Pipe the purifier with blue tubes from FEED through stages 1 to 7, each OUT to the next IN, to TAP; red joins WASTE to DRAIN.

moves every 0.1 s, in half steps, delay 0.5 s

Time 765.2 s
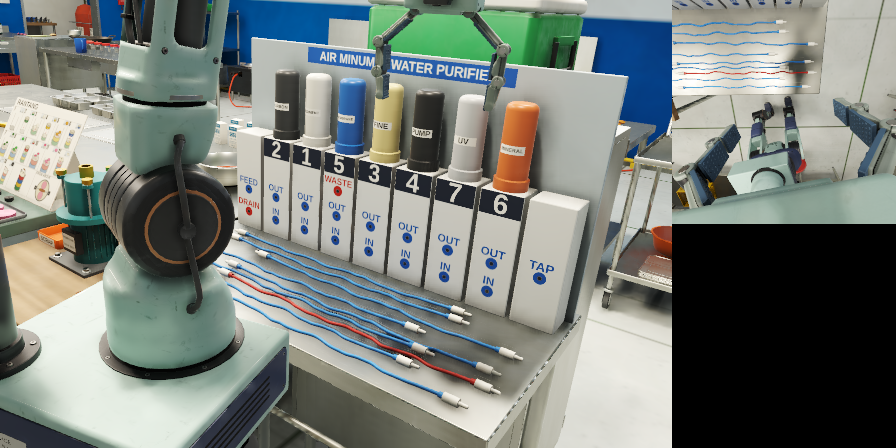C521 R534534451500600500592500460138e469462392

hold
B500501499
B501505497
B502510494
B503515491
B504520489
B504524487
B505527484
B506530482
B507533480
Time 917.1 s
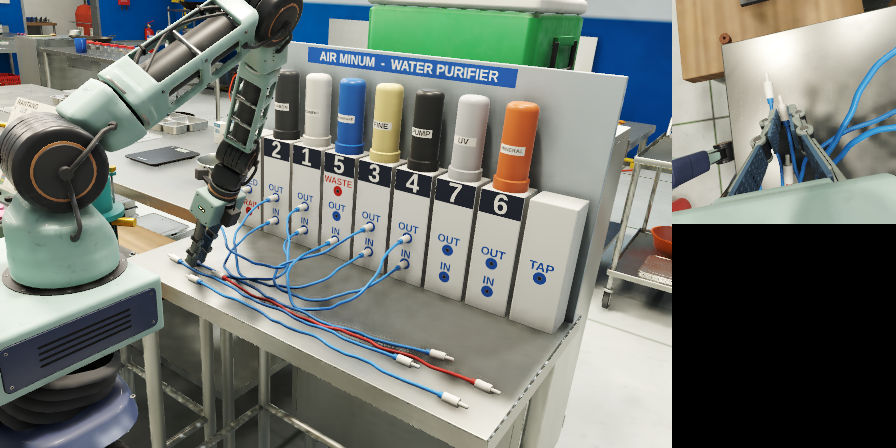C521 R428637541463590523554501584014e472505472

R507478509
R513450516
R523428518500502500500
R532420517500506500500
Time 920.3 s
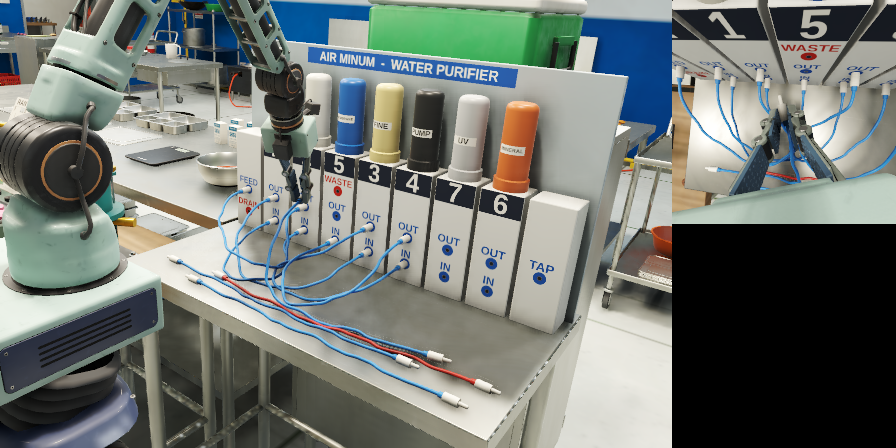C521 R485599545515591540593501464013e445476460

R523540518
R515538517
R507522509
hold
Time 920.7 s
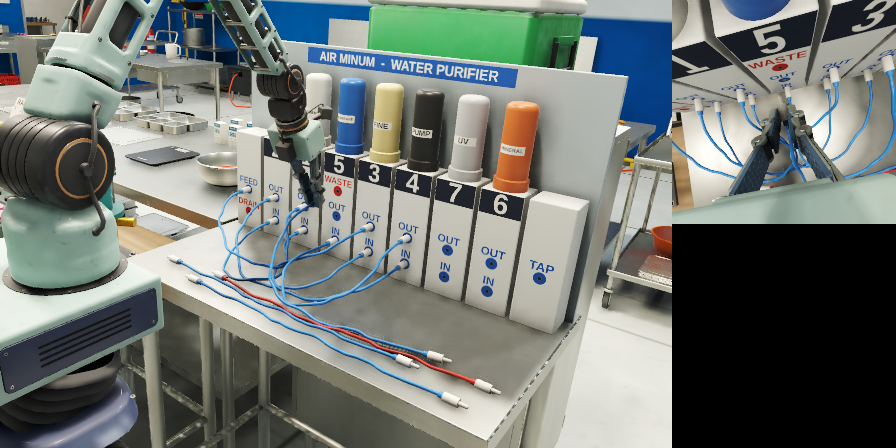C521 R492602546525591534581500441013e439478468

hold
hold
R502504505
R506508511
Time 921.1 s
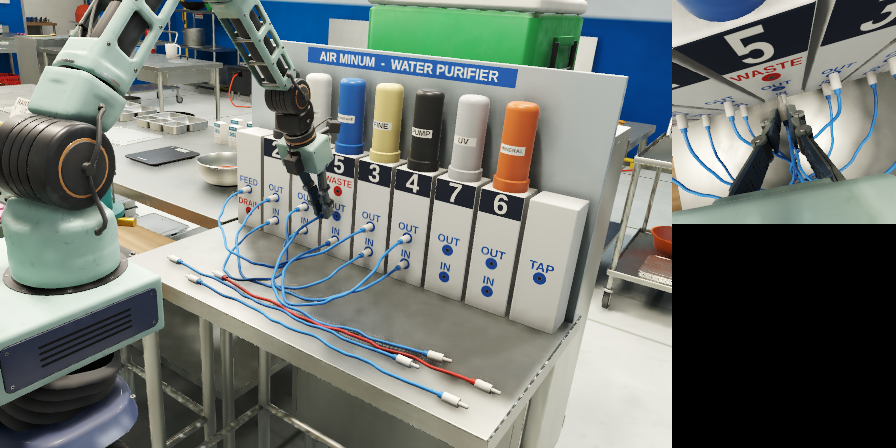C521 R496609549526591533579499439013e443484475

R507510509
R506506507502500501500
R504502506
R504502506
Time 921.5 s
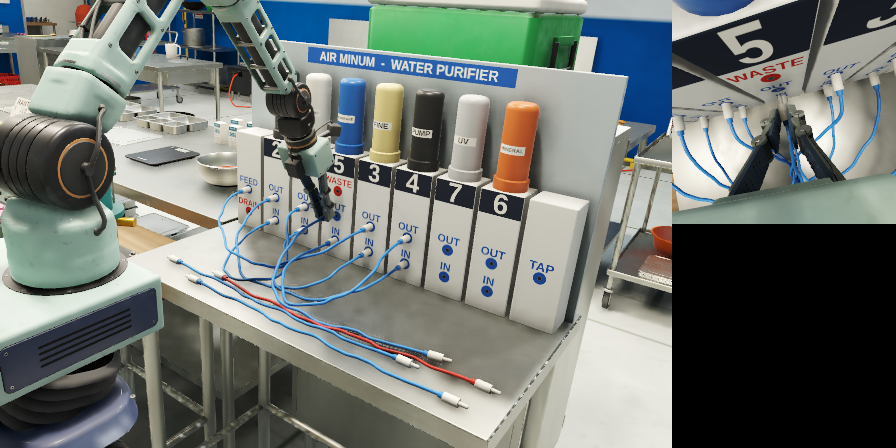C521 R497611550526591533579499439013e443485475

R504502506
R504500506
R504498506
R507498509
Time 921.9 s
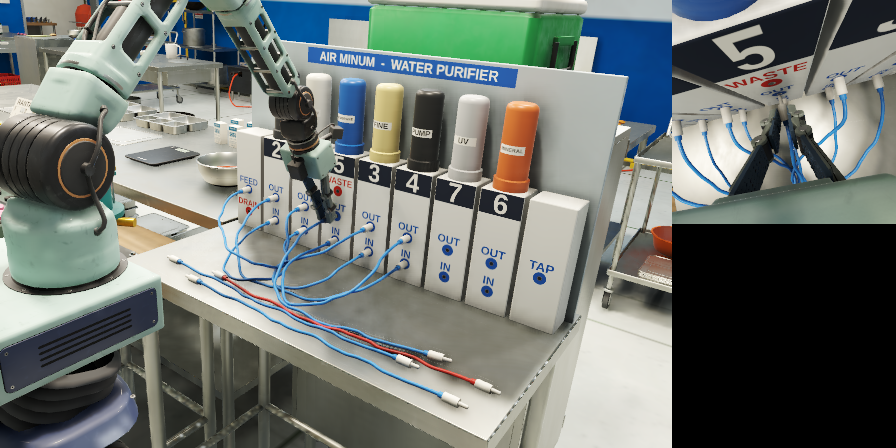C521 R498612552526591533579500439013e444487477

R508498512503500499500
R510498513
hold
R508498512
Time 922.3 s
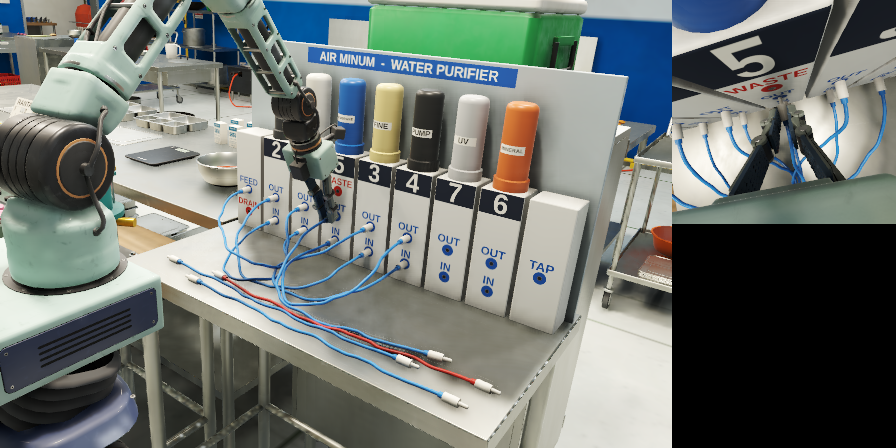C521 R499613553526591534579500439013e445487477

hold
hold
R513496516504500495500
R517494522506500496500
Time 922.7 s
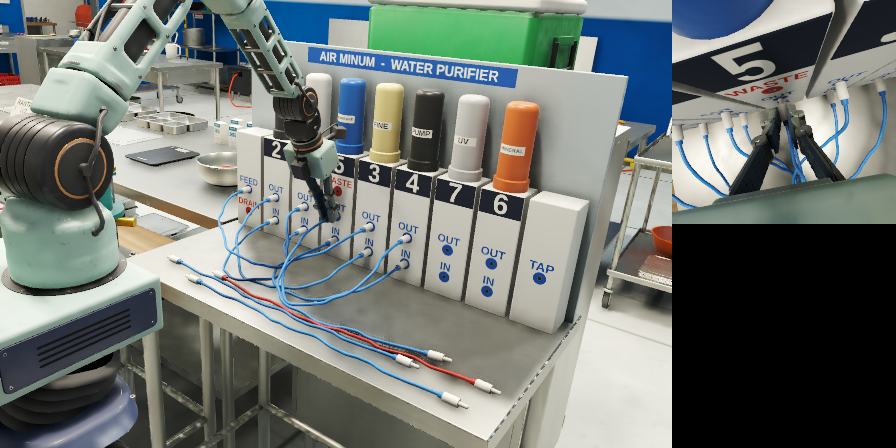C521 R499612553525591533579500439013e446488477

R520492525508500495500
R523490530
R527488536510500491500
R532488540513500490500
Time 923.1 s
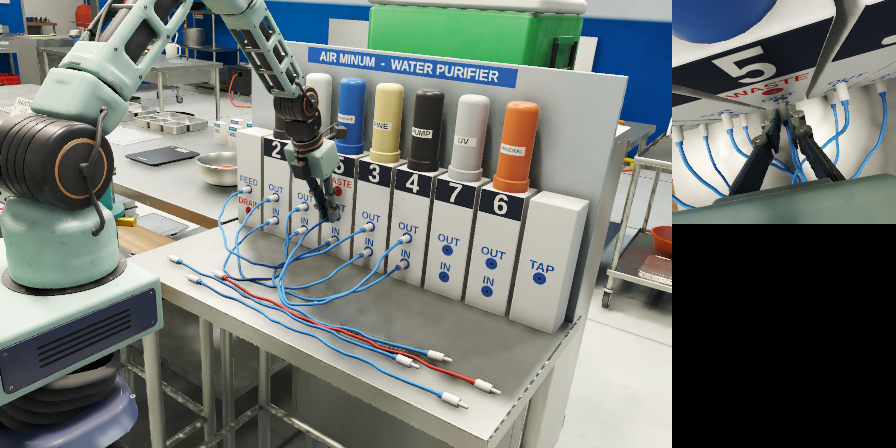C521 R500612554526591533579500439013e446488478

R532488540
R530488538
R518492524508500495500
R511494515503500497500
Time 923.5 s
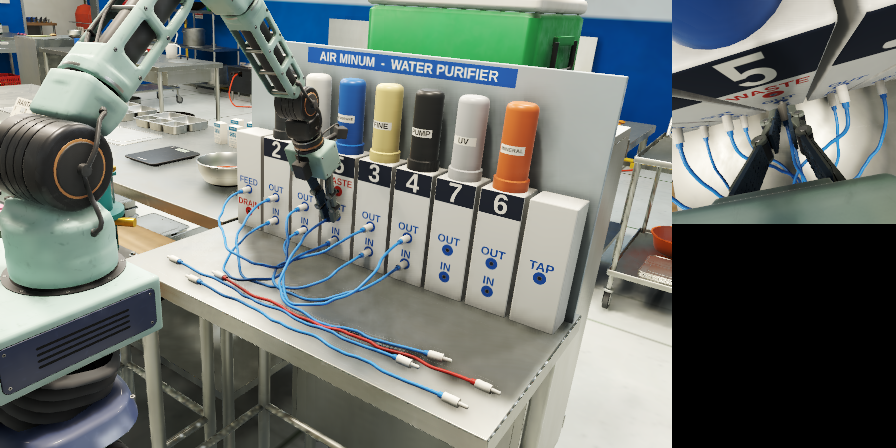C521 R500612554526591533579500439013e446489478

R504496506501500498500
R499498497500500500500
R497500497
hold
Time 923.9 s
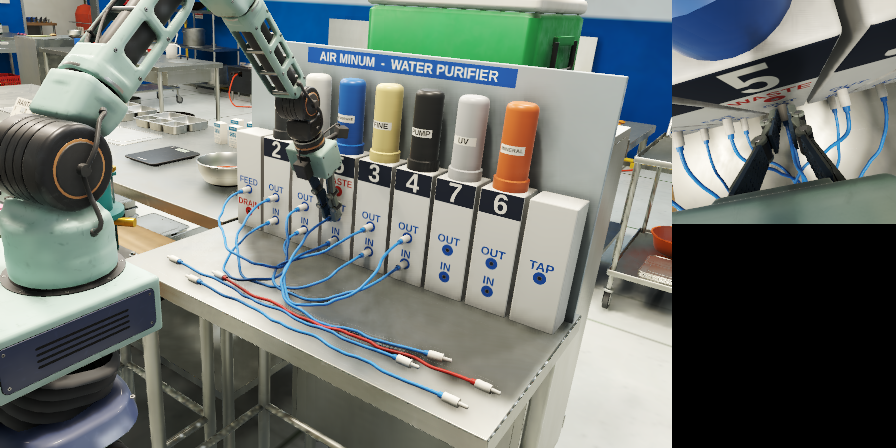C521 R501612555526590534579500439013e447489479

R497500497
hold
R497500497499500502513
hold
